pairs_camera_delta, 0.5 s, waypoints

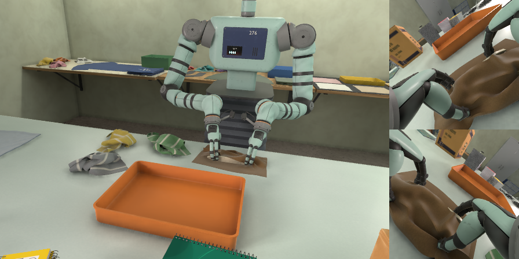R 89 95 996, 16 93 32, -24 35 -90, 59, tips 13 3 104, 17 74 106, 3 74 105. L 204 111 967, -23 89 40, 24 -35 91, 50, tips 13 -6 104, 18 -71 106, 3 -66 105. Base. Camera 470, 3 -93 -37

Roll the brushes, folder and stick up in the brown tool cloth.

R: position x=-1 y=-5 z=-5 rotation rx=+9.2 ry=+1.2 rz=-2.1 grip=-16 thumb thumb_x=+0 thumb_y=+11 thumb_z=+0 index index_x=+0 index_y=-5 index_z=+0 middle middle_x=+0 middle_y=-4 middle_z=+0 | L: position x=-1 y=-5 z=-5 rotation rx=+9.4 ry=+1.4 rz=-1.9 grip=-16 thumb thumb_x=+0 thumb_y=-11 thumb_z=+0 index index_x=+0 index_y=+9 index_z=+0 middle middle_x=+0 middle_y=+3 middle_z=-1 | base forward=+0 left=+0 turn_left=+0.0
